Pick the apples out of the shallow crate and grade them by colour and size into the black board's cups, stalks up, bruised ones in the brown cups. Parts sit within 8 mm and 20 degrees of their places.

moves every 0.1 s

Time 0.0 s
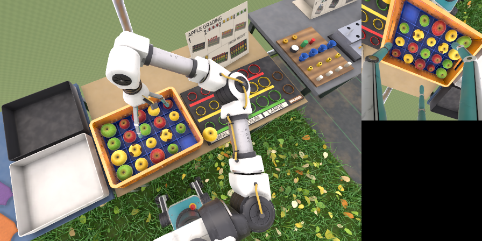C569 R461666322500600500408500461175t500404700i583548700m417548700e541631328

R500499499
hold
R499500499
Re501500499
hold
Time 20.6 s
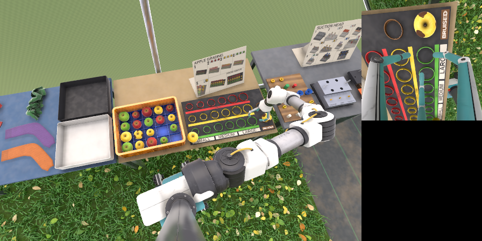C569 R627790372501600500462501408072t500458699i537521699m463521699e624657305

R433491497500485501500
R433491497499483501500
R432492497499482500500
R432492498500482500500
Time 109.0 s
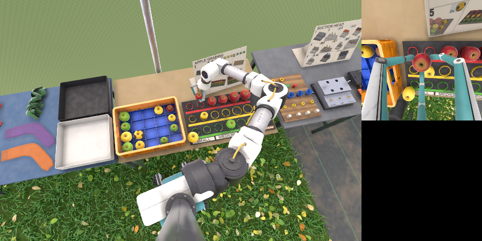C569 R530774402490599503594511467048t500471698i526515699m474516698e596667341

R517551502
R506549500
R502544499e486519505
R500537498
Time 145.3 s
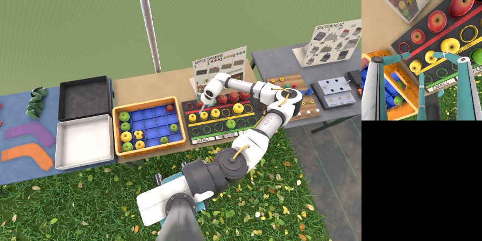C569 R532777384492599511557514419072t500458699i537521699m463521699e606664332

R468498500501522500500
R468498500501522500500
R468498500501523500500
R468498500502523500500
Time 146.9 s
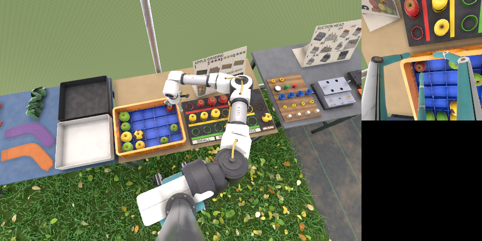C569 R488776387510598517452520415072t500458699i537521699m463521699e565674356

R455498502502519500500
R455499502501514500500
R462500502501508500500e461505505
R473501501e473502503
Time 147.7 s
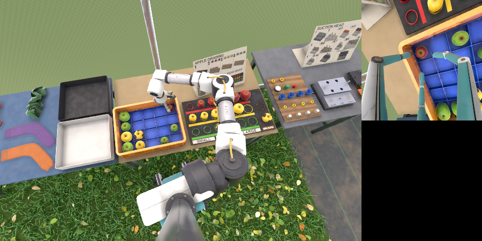C569 R472777388513598516438520424072t500458699i537521699m463521699e546677359

R501508501501500500500t500503500i498499500m502499500
R503518503t500505500i496498500m504498500
R505531505t500501500i499499500m501499500
R505538506t500508499i490494499m510494499
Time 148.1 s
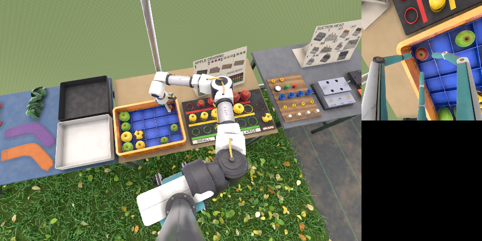C569 R474784390513598516438521424066t500461699i534520699m466520699e545680359

R505540506t500501500i498499500m502499500
R505537505t500508499i491495499m509495499
R505531504t500497501i503502501m497502501
R504525503
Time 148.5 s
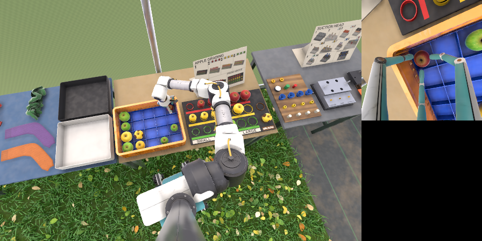C569 R475797392513598516438521424055t500465699i529517699m471517699e543687356

R502519502
R501513501t500499500i502501500m498501500
hold
hold
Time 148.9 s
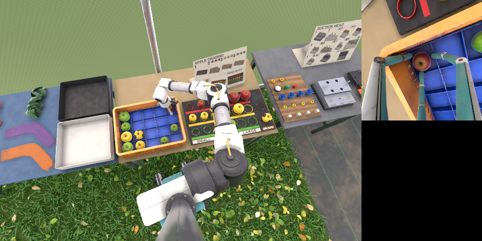C569 R476802392513598516438521424062t500463700i532519700m468519700e541690355

R500499499
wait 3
Rt500503500i497498500m503498500
Rt500509500i492496500m507496500
Rt500504499i496498499m504498499
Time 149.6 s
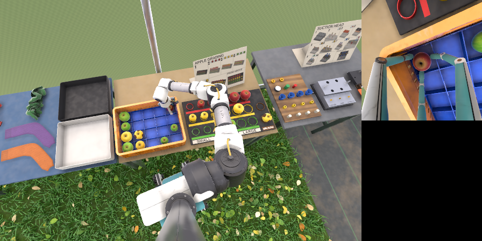C569 R476802393513598516438521424053t500468700i528517700m472516700e542690355

Rt500512497i485491496m515491496
Rt500521494i473484491m527485491
Rt500528491i465479486m534480487
R499497499t500527492i466479487
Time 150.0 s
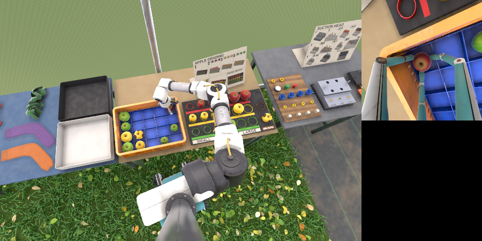C569 R476802393513598516438521424048t500471698i526517699m474515699e542690355

R499491499
R499484499t500525493
R500474499
R500466499
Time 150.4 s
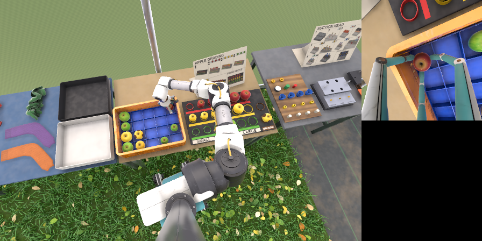C569 R476797392513598516438521424048t500471698i526517699m474515699e543687356

R500459499
R501457499
R501463498
R502472498
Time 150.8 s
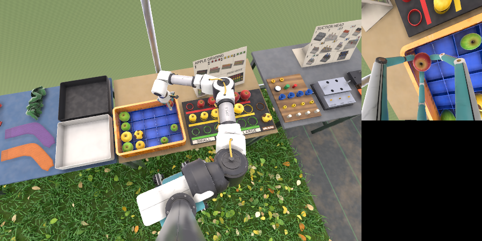C569 R476783393513598517438521424048t500471698i526517699m474515699e547681358

R501483499
Ri467477487m533481488
hold
hold
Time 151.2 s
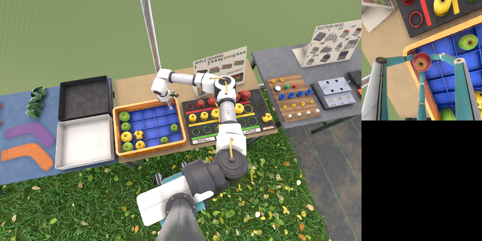C569 R477780393513598516438521424048t500471698i527516699m474516699e548679358

R504487499500496500500e506491502
R510476500500492500500
R521470502500486500500
R532473503500481500500
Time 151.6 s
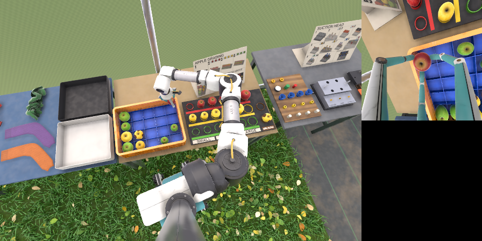C569 R481773393511598518447521418048t500471698i527516699m474516699e553674359

R540483504500478500500
R545493505500477500500
R546503505500477499500
R546509505500476499500
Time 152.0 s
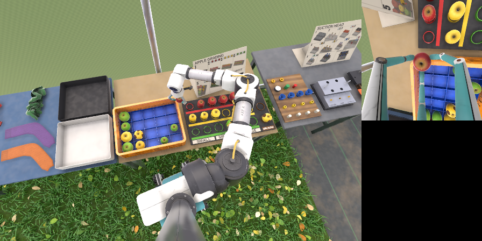C569 R496771396506598520473521406048t500471698i527516699m474516699e570670355

R544516505500476499500
R541522505500477500500
R536532504500482500500
R530541503500488500500e514511490
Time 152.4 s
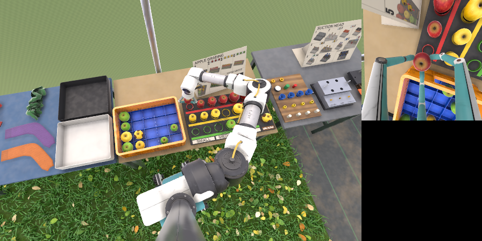C569 R510781398501598521497521402048t500471698i527516699m474516699e582671350

R519545502500493500500
R509543501
R502537499
R500530498
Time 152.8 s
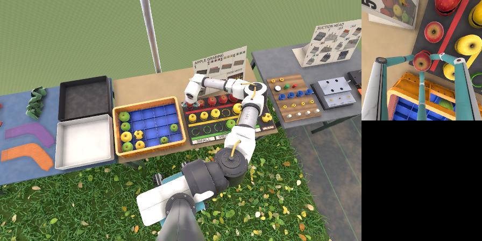C569 R513796399500598520502520402048t500471698i527516699m474516699e581677348

R499522498
R500516498
R499508499
hold
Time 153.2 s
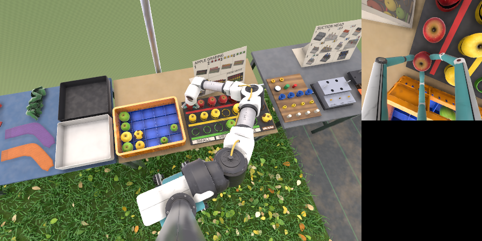C569 R513802398500598521502521402048t500471698i527516699m474516699e579681348

hold
hold
R500499499t500518496i474483491m525485492
Rt500506499i491494498m509495498
Rt500499500i501500500m499500500
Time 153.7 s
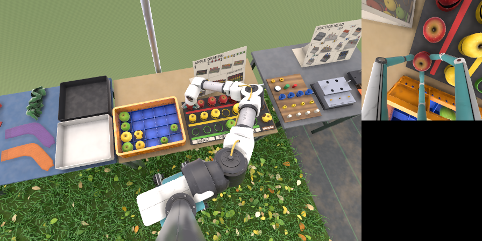C569 R513802399500598521502521402050t500469698i528516699m473516699e579681349

Rt500499500i501501500m499501500
Rt500499500i501501500m499501500
Rt500499500i501501500m499501500
Rt500497500i503501500m497502500
hold
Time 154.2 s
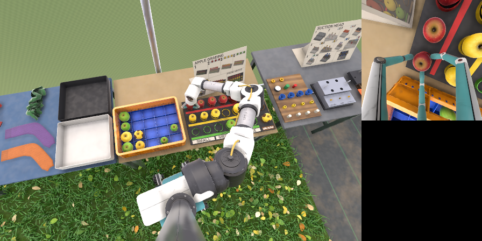C569 R514802399500598521502521402057t500466699i530518699m471518699e579681349

Ri502501500
Rt500499500m498501500
Rt500498500
Rt500498501
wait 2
R499486497t500494500i506503500m495502500
R499473496
